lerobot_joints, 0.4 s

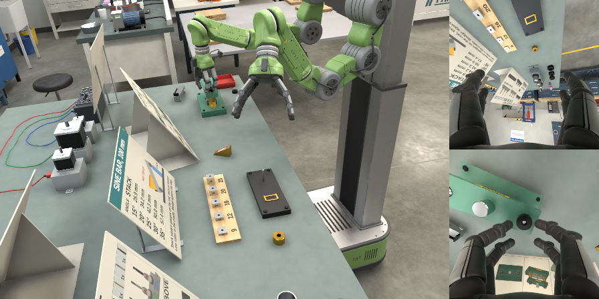R joints -2 6 73 35 119 149 13, 566 -181 131, 0 0 -100, -30 95 0, 35, tips 18 -26 146, 18 26 147, -18 25 146, -18 -25 147. L joints 14 7 56 83 89 148 57, 535 436 285, 30 57 -77, -88 47 0, 126, tips 18 74 147, 18 -74 147, -18 -74 147, -18 74 147. Torso joints 755. Base. Camera 830 1263 737, -18 -82 -54, -96 26 -8
{"right_j1.pos": -1.9, "right_j2.pos": 5.8, "right_j3.pos": 72.6, "right_j4.pos": 34.9, "right_j5.pos": 118.8, "right_j6.pos": 149.3, "right_j7.pos": 13.2, "right_grip.pos": 28, "right_thumb_x.pos": 18.5, "right_thumb_y.pos": -25.8, "right_thumb_z.pos": 146.5, "right_index_x.pos": 18.4, "right_index_y.pos": 25.6, "right_index_z.pos": 146.8, "right_middle_x.pos": -18.4, "right_middle_y.pos": 25.2, "right_middle_z.pos": 146.4, "right_ring_x.pos": -18.4, "right_ring_y.pos": -25.2, "right_ring_z.pos": 146.7, "left_j1.pos": 14.3, "left_j2.pos": 6.6, "left_j3.pos": 55.6, "left_j4.pos": 83.4, "left_j5.pos": 89.2, "left_j6.pos": 147.8, "left_j7.pos": 57.1, "left_grip.pos": 100, "left_thumb_x.pos": 18.4, "left_thumb_y.pos": 74.0, "left_thumb_z.pos": 146.6, "left_index_x.pos": 18.4, "left_index_y.pos": -74.1, "left_index_z.pos": 146.5, "left_middle_x.pos": -18.4, "left_middle_y.pos": -74.1, "left_middle_z.pos": 146.5, "left_ring_x.pos": -18.4, "left_ring_y.pos": 74.1, "left_ring_z.pos": 146.5, "t1.pos": 755.2, "forward.pos": 0.0, "left.pos": 0.0, "turn_left.pos": 0.0}

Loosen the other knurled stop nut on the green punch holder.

{"right_j1.pos": 0.0, "right_j2.pos": 5.1, "right_j3.pos": 72.9, "right_j4.pos": 36.0, "right_j5.pos": 117.5, "right_j6.pos": 150.9, "right_j7.pos": 64.8, "right_grip.pos": 28, "right_thumb_x.pos": 18.5, "right_thumb_y.pos": -26.4, "right_thumb_z.pos": 146.8, "right_index_x.pos": 18.4, "right_index_y.pos": 25.5, "right_index_z.pos": 146.9, "right_middle_x.pos": -18.4, "right_middle_y.pos": 25.5, "right_middle_z.pos": 146.4, "right_ring_x.pos": -18.4, "right_ring_y.pos": -25.5, "right_ring_z.pos": 146.8, "left_j1.pos": 14.3, "left_j2.pos": 6.6, "left_j3.pos": 55.8, "left_j4.pos": 83.2, "left_j5.pos": 89.0, "left_j6.pos": 148.0, "left_j7.pos": 56.9, "left_grip.pos": 100, "left_thumb_x.pos": 18.4, "left_thumb_y.pos": 74.0, "left_thumb_z.pos": 146.6, "left_index_x.pos": 18.4, "left_index_y.pos": -74.1, "left_index_z.pos": 146.5, "left_middle_x.pos": -18.4, "left_middle_y.pos": -74.1, "left_middle_z.pos": 146.5, "left_ring_x.pos": -18.4, "left_ring_y.pos": 74.1, "left_ring_z.pos": 146.5, "t1.pos": 754.0, "forward.pos": 0.1, "left.pos": -0.1, "turn_left.pos": 0.0}
